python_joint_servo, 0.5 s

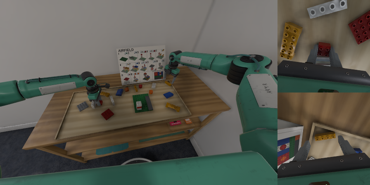R joints 96 35 -113 63 -76 74 -97, 745 -324 58, 0 1 -100, -84 -54 0, 77. L joints 91 47 -105 103 87 -76 -37, 574 241 27, -1 0 -100, -100 6 1, 30. Torso joints 536. Base. Camera 136 -7 567, 68 -6 -73, -9 -100 0
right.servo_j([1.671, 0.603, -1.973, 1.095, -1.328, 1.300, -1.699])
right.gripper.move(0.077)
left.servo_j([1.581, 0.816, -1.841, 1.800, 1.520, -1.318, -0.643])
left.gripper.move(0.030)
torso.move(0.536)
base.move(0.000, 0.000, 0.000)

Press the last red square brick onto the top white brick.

right.servo_j([1.664, 0.602, -1.974, 1.092, -1.330, 1.293, -1.700])
left.servo_j([1.652, 0.680, -1.759, 1.864, 1.592, -1.429, -0.414])
left.gripper.move(0.019)
torso.move(0.541)
